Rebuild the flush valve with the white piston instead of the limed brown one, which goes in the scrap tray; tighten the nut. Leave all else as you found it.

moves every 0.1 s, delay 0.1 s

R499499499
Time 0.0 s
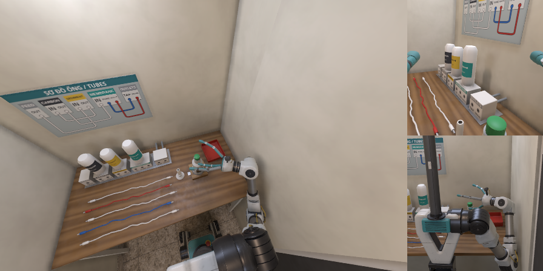C552 R489672345405507529530541586175t500404700i583548700m417548700e575741278

R499497498
R499493498e511491498
R499487498e517482496
R500480498501500500500e520474494
R500475497e518469495
R500470498e519465499
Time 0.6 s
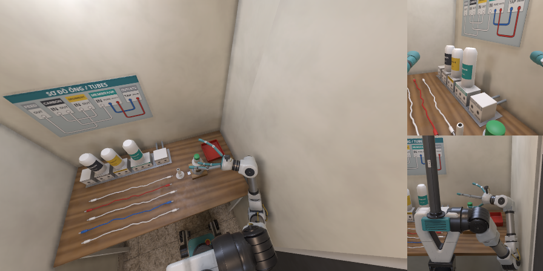C552 R488671347405507529529542586175t500404700i583548700m417548700e580739281

R502500499499500501500
R501498500
hold
hold
hold
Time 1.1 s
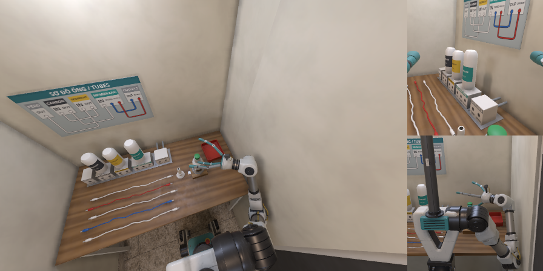C552 R489671348405506529529542586175t500404700i583548700m417548700e581740281

B500501500
B498507499
B496517497
B493529494
B490541492
B488550490
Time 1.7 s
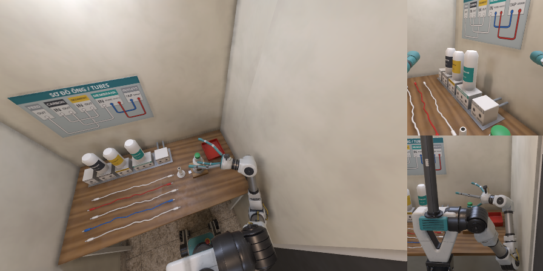C552 R485671347405506529529542586175t500404700i583548700m417548700e572739278

B487557489
B485560488
B484562487
B485562487
B486560488
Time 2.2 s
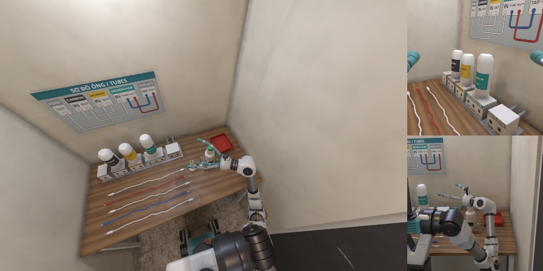C552 R486671347405506529529542586175t500404700i583548700m417548700e575739279

B487555489
B488548490
B490539492
B492529494
B495518496
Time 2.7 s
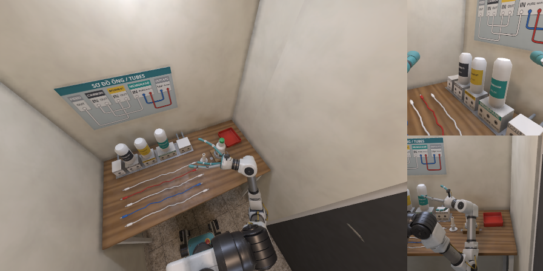C552 R489671348405507529529542586175t500404700i583548700m417548700e581740281

hold
hold
hold
hold
hold
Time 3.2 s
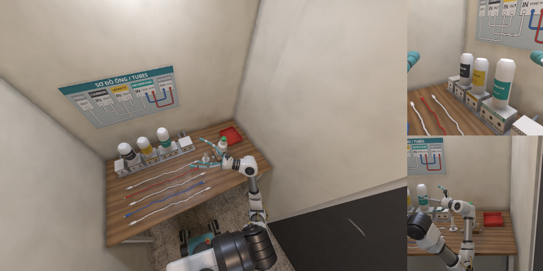C552 R489671348405506529529542586175t500404700i583548700m417548700e579740280

hold
hold
hold
hold
hold
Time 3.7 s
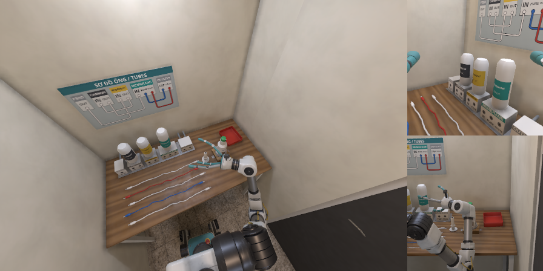C552 R488671348405506529529542586175t500404700i583548700m417548700e579739281

hold
R499495498e507494498
R499489498e513486497
R499483498e517477496
R500477498e516471495
R499472498e515467497
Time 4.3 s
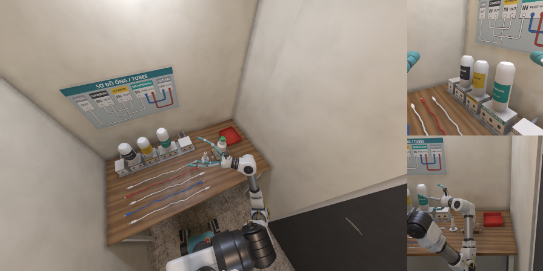C552 R487671350405506529529542586175t500404700i583548700m417548700e583737283

R499467498e516464500
R499467499e514465501
R499470499e511467499
R499472499e508470497
R499475499e506472495
